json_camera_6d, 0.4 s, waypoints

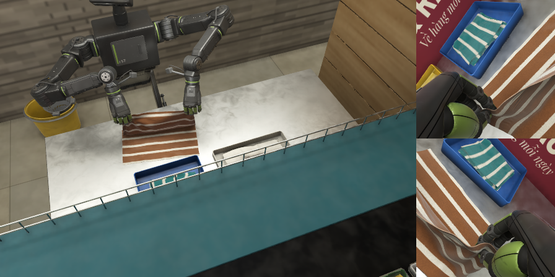R -365 -85 1592, -4 53 85, 44 77 -46, 0, tips 16 50 121, 25 55 125, 4 54 125, -13 50 122, -28 52 109. L -83 -124 1608, 3 53 85, 8 -85 53, 0, tips 16 -52 120, 24 -56 126, 3 -49 123, -12 -48 122, -28 -50 110. Base. Camera 2164, -2 -64 -77
{"right": {"position": [-0.365, -0.085, 1.592], "rotation": [0.898, -0.353, 0.264, 0.439, 0.772, -0.461], "gripper": 0.000, "thumb": [0.016, 0.050, 0.121], "index": [0.025, 0.055, 0.125], "middle": [0.004, 0.054, 0.125], "ring": [-0.013, 0.050, 0.122], "little": [-0.028, 0.052, 0.109]}, "left": {"position": [-0.083, -0.124, 1.608], "rotation": [-0.996, -0.055, 0.069, 0.083, -0.845, 0.528], "gripper": 0.000, "thumb": [0.016, -0.052, 0.120], "index": [0.024, -0.056, 0.126], "middle": [0.003, -0.049, 0.123], "ring": [-0.012, -0.048, 0.122], "little": [-0.028, -0.050, 0.110]}, "base": [0.000, 0.000, 0.000]}

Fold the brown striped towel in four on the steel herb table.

{"right": {"position": [-0.355, -0.043, 1.596], "rotation": [0.904, -0.342, 0.256, 0.424, 0.791, -0.440], "gripper": 0.000, "thumb": [0.019, 0.072, 0.107], "index": [0.020, 0.037, 0.117], "middle": [0.004, 0.046, 0.121], "ring": [-0.013, 0.050, 0.122], "little": [-0.028, 0.052, 0.109]}, "left": {"position": [-0.072, -0.082, 1.612], "rotation": [-0.995, -0.062, 0.076, 0.092, -0.862, 0.499], "gripper": 0.000, "thumb": [0.019, -0.072, 0.108], "index": [0.019, -0.036, 0.117], "middle": [0.004, -0.045, 0.121], "ring": [-0.012, -0.049, 0.122], "little": [-0.028, -0.051, 0.110]}, "base": [0.000, 0.000, 0.000]}
